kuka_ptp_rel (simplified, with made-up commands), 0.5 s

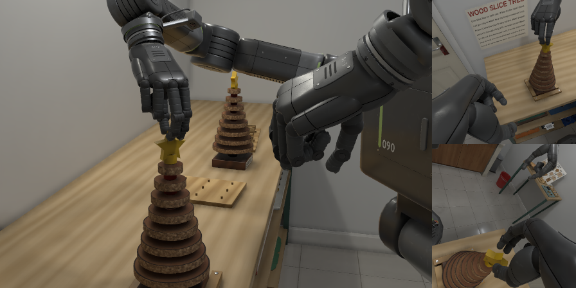R joints 106 32 -80 79 126 -85 -50, 479 -78 238, 0 0 -100, -20 98 0, 24, tips 15 27 124, 24 66 126, 7 66 125, -10 40 66, -22 39 59. L joints 88 70 -49 115 110 -80 31, 389 224 272, -18 -36 -91, -89 45 0, 20, tips 15 -22 124, 15 -71 126, 7 -43 74, -10 -40 66, -22 -39 60. Torso joints 265. Base. Camera 637 672 432, -29 -92 -27, -95 30 1

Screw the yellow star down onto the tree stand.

R: PTP_REL {A1 -1.64, A2 0.81, A3 -0.29, A4 1.75, A5 -1.39, A6 1.97, A7 0.70}
R: GRIP(13.5)
R: SET_thumb({thumb_x -0.2, thumb_y 4.9, thumb_z 0.0})
R: SET_index({index_x 0.0, index_y -6.0, index_z 0.0})
R: SET_middle({middle_x -1.0, middle_y -4.7, middle_z 0.1})
